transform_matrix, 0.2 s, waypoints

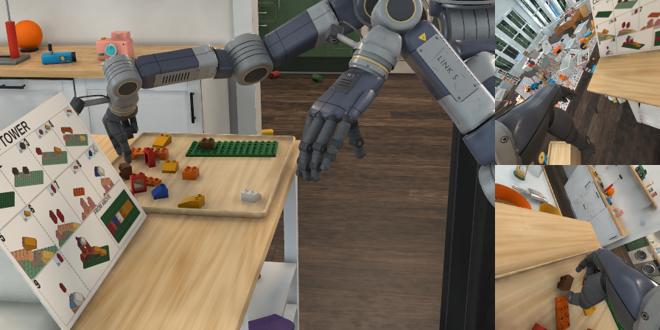R 655 -267 65, -15 -4 -99, 23 -97 0, 28, tips 15 17 124, 15 77 125, 6 43 75, -10 40 66, -22 39 59. L 368 345 232, 1 0 -100, -91 -42 -1, 96, tips 15 12 123, 21 -106 124, 4 -106 125, -13 -107 122, -28 -104 102. Base. Camera 714 1312 617, -20 -91 -36, -97 23 -4
right matrix: 0.961 0.234 -0.150 0.655 0.232 -0.972 -0.037 -0.267 -0.154 0.001 -0.988 0.065; gripper: 0.028; thumb: 0.015 0.017 0.124; index: 0.015 0.077 0.125; middle: 0.006 0.043 0.075; ring: -0.010 0.040 0.066; little: -0.022 0.039 0.059
left matrix: 0.423 -0.906 0.005 0.368 -0.906 -0.423 0.002 0.345 0.000 -0.006 -1.000 0.232; gripper: 0.096; thumb: 0.015 0.012 0.123; index: 0.021 -0.106 0.124; middle: 0.004 -0.106 0.125; ring: -0.013 -0.107 0.122; little: -0.028 -0.104 0.102
base: 0.000 0.000 0.000

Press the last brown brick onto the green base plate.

right matrix: 0.960 0.234 -0.152 0.654 0.231 -0.972 -0.037 -0.268 -0.156 0.000 -0.988 0.064; thumb: 0.014 0.017 0.124; middle: 0.006 0.043 0.074
left matrix: 0.423 -0.906 0.005 0.369 -0.906 -0.423 0.002 0.345 0.000 -0.005 -1.000 0.232
